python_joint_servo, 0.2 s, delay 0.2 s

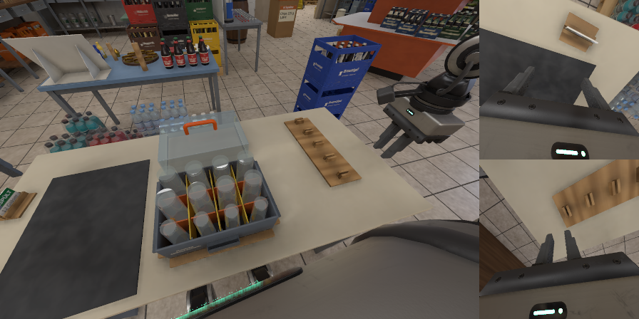R joints 80 109 -75 124 -84 92 -58, 256 -453 172, 1 0 -100, 96 -29 1, 22. L joints 105 62 -120 71 103 -78 -83, 485 465 111, -1 -1 -100, 100 2 -1, 92. Torso joints 392. Base. Head -19 50. Camera 113 -25 460, 60 -20 -77, -32 -95 0
right.servo_j([1.390, 1.907, -1.305, 2.164, -1.469, 1.609, -1.012])
right.gripper.move(0.022)
left.servo_j([1.840, 1.075, -2.088, 1.235, 1.794, -1.361, -1.449])
left.gripper.move(0.092)
torso.move(0.392)
base.move(0.000, 0.000, 0.000)
head.move(-0.327, 0.879)

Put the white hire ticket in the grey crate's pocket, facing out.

left.servo_j([1.679, 0.957, -2.023, 0.820, 1.869, -1.353, -1.855])
